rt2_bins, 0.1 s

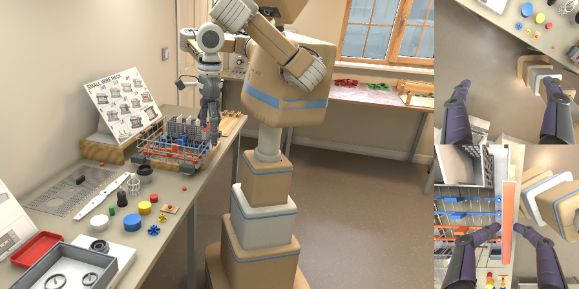R 245 -149 166, -1 2 -100, -86 50 2, 21, tips 0 -19 145, 0 19 146. L 370 423 397, 0 0 -100, 0 -100 0, 126, tips 0 75 146, 0 -74 147. Base. Camera 529 1186 725, -21 -88 -43, -98 22 3

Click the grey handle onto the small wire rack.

0 128 128 128 128 128 128 204 128 126 128 128 130 128 128 128 128 128 128 128 0 128 128 128 128 128 128 128 128 128
